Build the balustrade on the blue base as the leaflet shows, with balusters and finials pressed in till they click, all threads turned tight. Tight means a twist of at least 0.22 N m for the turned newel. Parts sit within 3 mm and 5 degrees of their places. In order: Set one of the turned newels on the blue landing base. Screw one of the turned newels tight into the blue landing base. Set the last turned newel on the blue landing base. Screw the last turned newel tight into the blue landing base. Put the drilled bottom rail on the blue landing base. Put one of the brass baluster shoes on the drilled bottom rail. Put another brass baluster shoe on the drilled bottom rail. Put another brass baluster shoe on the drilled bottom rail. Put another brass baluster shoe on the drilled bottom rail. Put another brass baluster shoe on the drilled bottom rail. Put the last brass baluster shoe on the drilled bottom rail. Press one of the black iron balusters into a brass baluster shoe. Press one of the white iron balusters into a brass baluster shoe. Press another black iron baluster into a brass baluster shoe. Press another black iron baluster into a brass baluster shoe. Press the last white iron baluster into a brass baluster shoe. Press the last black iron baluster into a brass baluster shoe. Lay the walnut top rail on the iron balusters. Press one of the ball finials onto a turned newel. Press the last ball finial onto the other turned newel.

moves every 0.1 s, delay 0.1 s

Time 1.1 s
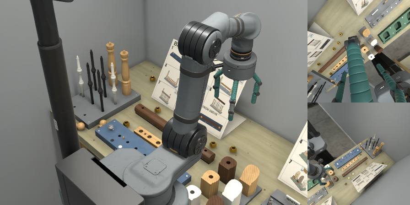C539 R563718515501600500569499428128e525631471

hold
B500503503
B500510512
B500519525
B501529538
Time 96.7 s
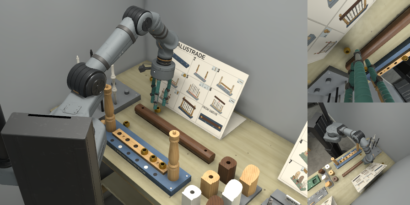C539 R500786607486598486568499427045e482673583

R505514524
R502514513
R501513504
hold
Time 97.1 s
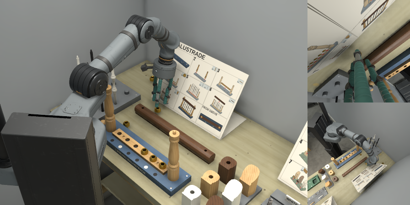C539 R502792616486598487568500427045e483685588

R500502500
hold
hold
hold
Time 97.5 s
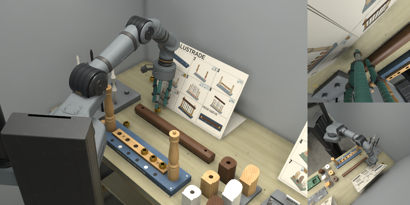C539 R502793616486598488568500427045e483685588

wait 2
R500508499
R499516498499500500477
R498517498
R499514499
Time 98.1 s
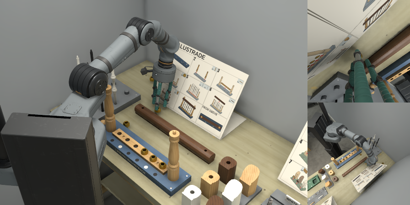C539 R501797615486598487568500427044e483688588

R499507499
hold
R500502500
hold
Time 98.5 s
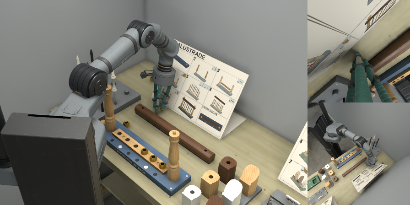C539 R501800615486598487568500427028e484690589

R500500500
R500488500
R499475498
R495467485
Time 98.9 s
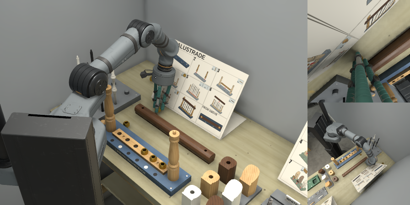C539 R501798615486598487568500427027e483688588

R490467470
R486474459499499501500
R484481452
R483486449
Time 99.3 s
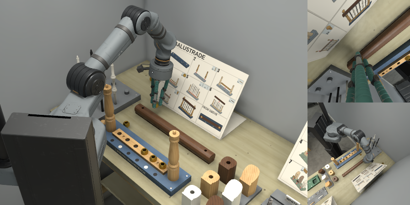C539 R497785604487598488569500427027e480671582

R483489449
R483493449
R483497448
R483501448
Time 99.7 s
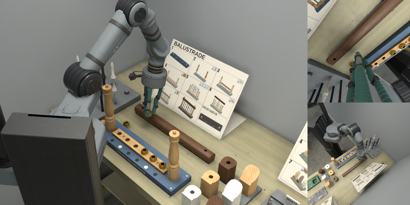C539 R490780582486598488569500427027e477658571

R483504448
R484506451
R485508455
R488509464e505504483
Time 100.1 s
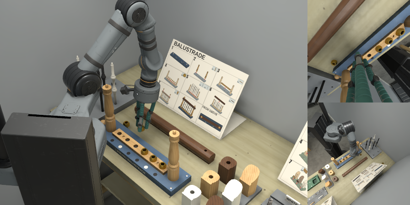C539 R482782560486598488569501427027e479653561

R491509475e500507487
R495510486e501509494
R498510494e501510499
R501507499
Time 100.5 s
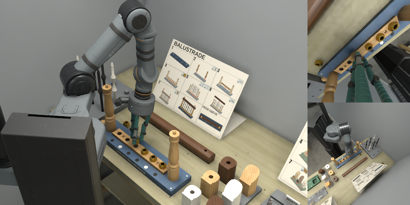C539 R478786548486598487569501427027e481655555

hold
R500500500
hold
hold
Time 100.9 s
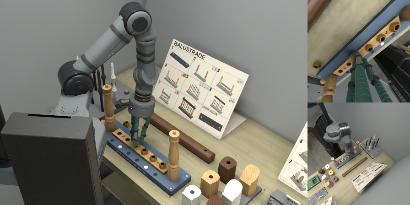C539 R478788548486598487569500427027e481657555

hold
hold
R499503500
R499506500
R499507500
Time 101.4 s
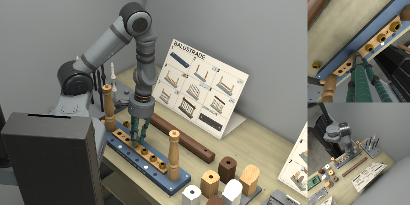C539 R478789548486598487569500427027e481658555

R500506500
hold
hold
hold
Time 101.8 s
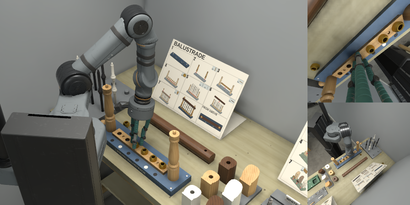C539 R477791548486598487569500427027e482660555

R500500500500500500510
R500500500500500500509
hold
hold
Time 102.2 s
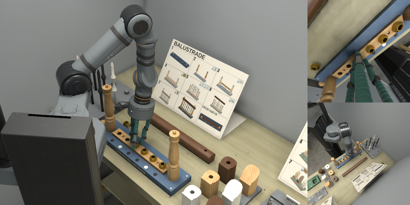C539 R478791548486598486569500427036e482660555

hold
hold
R502487502500501500500
R503475507500505499508e485478497
R505476522497520497500
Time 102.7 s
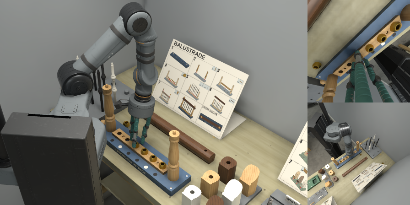C539 R478785549486598487567499425038e479655555

R504483537495535495500
R499492547494543494500
R493500548494545494500
R486505546494545494500
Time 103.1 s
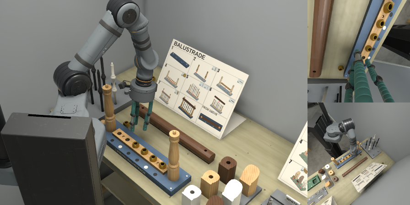C539 R479781564487598486522490403045e471653561

R482508544494545494500
R481512542494544494500
R482516538495541494500
R485517530496534495500
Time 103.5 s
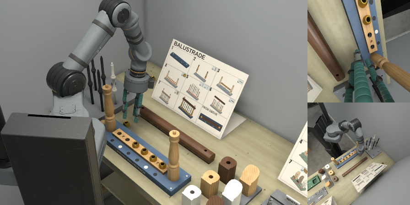C539 R472785583486598486456481412045e463660573

R488516522497526496500
R493515512499515497500
R496513504500507499500
R498508500
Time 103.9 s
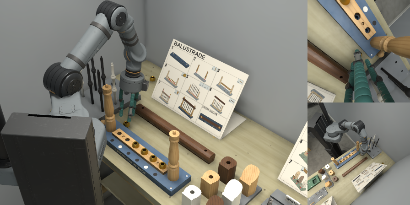C539 R467792591486598486429481432045e459667581

hold
hold
hold
hold
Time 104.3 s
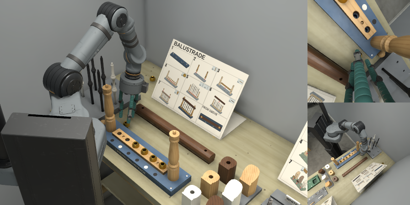C539 R467793591486598487428481433045e460668581

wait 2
R499508499
R498517498500500499477
R498518498
R498514499
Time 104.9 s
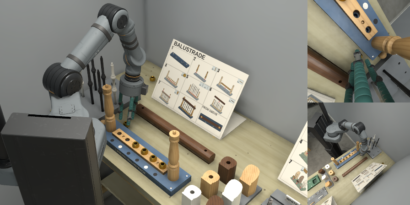C539 R466797591486598487429481433043e460671582

R499508499501500500500
hold
hold
R500501500
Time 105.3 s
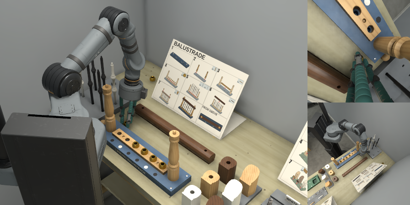C539 R466800590487598487428482433028e461674583

R500499500
R500488500
R500475498
R501466486
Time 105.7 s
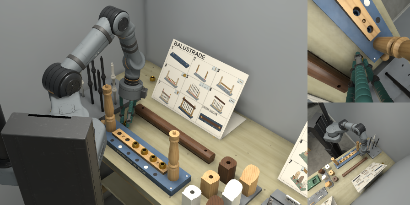C539 R466798591487598488428482433028e460672582

R502465473
R504471461499500501500
R505482453
R505493451
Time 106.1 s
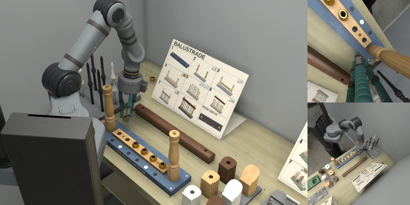C539 R467784580487598488428482432028e459658572

R505500454
R504506464
R502509475
R501511486
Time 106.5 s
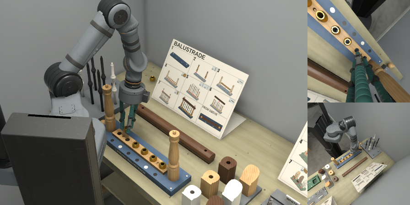C539 R468783561486598488428482433028e464655561

R500511494
hold
R500502500
hold
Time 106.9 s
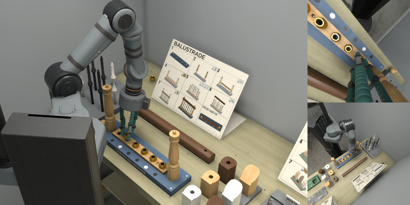C539 R469787557486598487429481433028e467658561

hold
hold
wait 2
R500503500
R501506500
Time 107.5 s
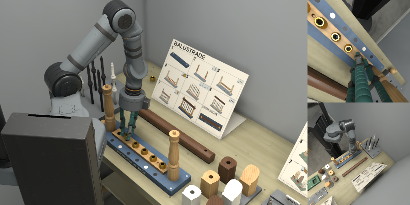C539 R469788557486598487429481433028e467658561

R501506500
R500505500
R500503500
hold
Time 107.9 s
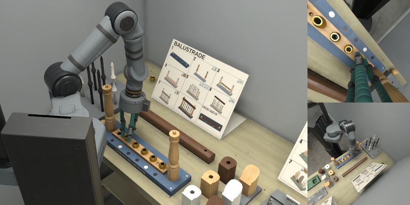C539 R469790557486598487429481433028e469660561

hold
R500500500500500500510
R500500500500500500509
hold
hold
